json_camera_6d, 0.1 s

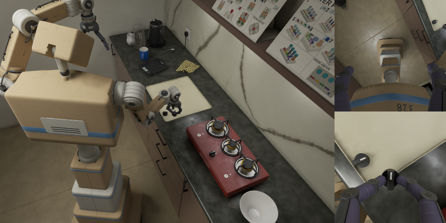R 49 5 1750, 4 51 86, 98 16 -13, 18, tips 0 -16 146, 0 19 148. L -391 -343 1344, -3 70 71, 100 8 -3, 126, tips 0 75 146, 0 -74 147. Base. Camera 1333, 3 -70 -72
{"right": {"position": [0.049, 0.005, 1.750], "rotation": [0.206, -0.847, 0.490, 0.978, 0.161, -0.134], "gripper": 0.018, "thumb": [0.000, -0.016, 0.146], "index": [0.000, 0.019, 0.148]}, "left": {"position": [-0.391, -0.343, 1.344], "rotation": [0.081, -0.711, 0.699, 0.996, 0.080, -0.033], "gripper": 0.126, "thumb": [0.000, 0.075, 0.146], "index": [0.000, -0.074, 0.147]}, "base": [0.000, 0.000, 0.000]}

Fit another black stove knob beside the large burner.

{"right": {"position": [0.078, 0.011, 1.714], "rotation": [0.332, -0.839, 0.431, 0.939, 0.251, -0.234], "gripper": 0.003, "thumb": [0.000, 0.023, 0.119], "index": [0.000, -0.036, 0.103]}, "left": {"position": [-0.390, -0.343, 1.344], "rotation": [0.081, -0.711, 0.699, 0.996, 0.081, -0.033], "gripper": 0.126, "thumb": [0.000, 0.075, 0.146], "index": [0.000, -0.074, 0.147]}, "base": [0.000, 0.000, 0.000]}
